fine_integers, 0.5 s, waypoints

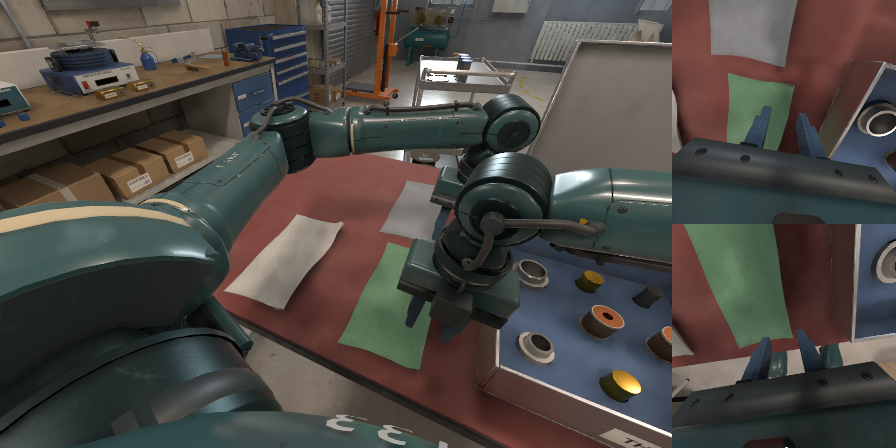R 318 99 82, -1 7 -100, 31 -95 -7, 36. L 499 156 81, -3 8 -100, 30 -95 -8, 36. Base. Head 43 40. Camera 92 58 419, 56 52 -64, 68 -73 0
31777,9884,8189,-30347,-4804,45,3627,49933,15595,8072,-30282,-4603,210,3617,0,0,0,7514,6987

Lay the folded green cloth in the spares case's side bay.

32142,9294,1006,-30349,-4805,48,3627,49901,14702,1014,-30284,-4604,211,3617,24,53,-1,7504,6989
